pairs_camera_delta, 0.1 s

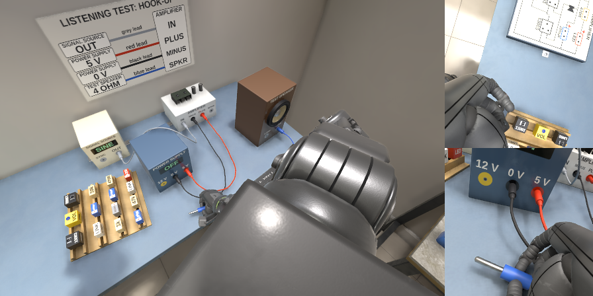R -64 199 688, -36 65 66, -28 -76 59, 3, tips 14 27 90, 16 47 91, 5 38 53, -8 34 48, -18 34 44. L -435 195 347, -21 -41 89, 22 -90 -37, 31, tips 12 -9 91, 13 -70 92, 5 -36 62, -8 -34 56, -18 -32 50. Base. Head -53 52. Camera 1473, 0 -61 -79

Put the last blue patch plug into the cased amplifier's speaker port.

R: position x=+2 y=-26 z=-14 rotation rx=-1.5 ry=+3.6 rz=+5.4 grip=-3 thumb thumb_x=+1 thumb_y=+10 thumb_z=-5 index index_x=+2 index_y=-11 index_z=-6 middle middle_x=+0 middle_y=+0 middle_z=+0 ring ring_x=-1 ring_y=+1 ring_z=-1 little little_x=+0 little_y=+0 little_z=+0 | L: position x=+0 y=+0 z=+0 rotation rx=-0.1 ry=+0.0 rz=+0.0 grip=-1 thumb thumb_x=+0 thumb_y=+0 thumb_z=+1 index index_x=+0 index_y=+0 index_z=+0 middle middle_x=+0 middle_y=+0 middle_z=+0 ring ring_x=+0 ring_y=+0 ring_z=+0 little little_x=+0 little_y=+0 little_z=+0 | base forward=+0 left=+0 turn_left=+0.0
